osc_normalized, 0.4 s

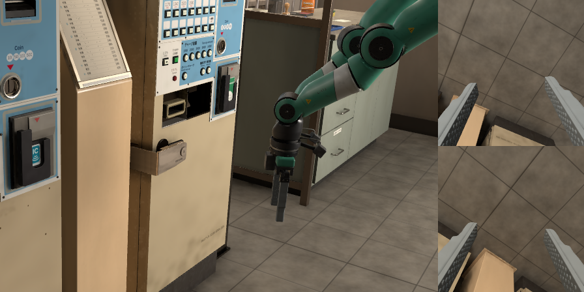R 332 -220 163, 0 0 -100, 0 100 0, 80. L 388 78 229, 1 0 -100, 0 100 0, 80. Base. Camera 624 1404 804, -6 -95 -31, -100 4 7

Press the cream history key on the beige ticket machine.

[0.000, 0.000, -0.238, 0.000, 0.000, 0.000, -1.00, 0.000, -0.003, -0.247, 0.000, 0.000, 0.000, -1.00, 0.000, 0.000, 0.000]
